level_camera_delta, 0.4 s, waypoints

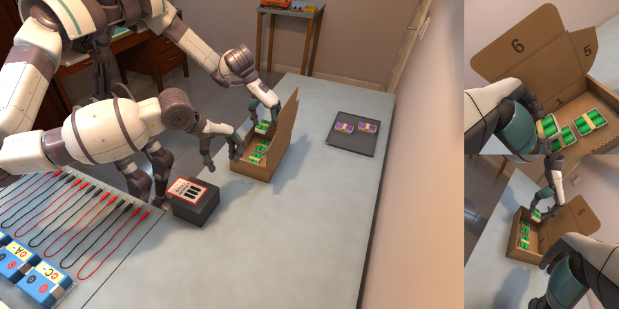R -36 590 644, 13 98 -17, 78 0 62, 60, tips 21 18 153, 29 99 155, 6 99 155. L 114 618 883, 0 100 0, -89 0 46, 39, tips 22 -28 153, 30 -86 154, 5 -88 154. Base. Camera 1582, -1 66 75, 100 1 0

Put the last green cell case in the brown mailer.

R500500500500500500499t500500500i500500500m500500500 L482505450500500500485t502484497i500511497m500504499 B500500500
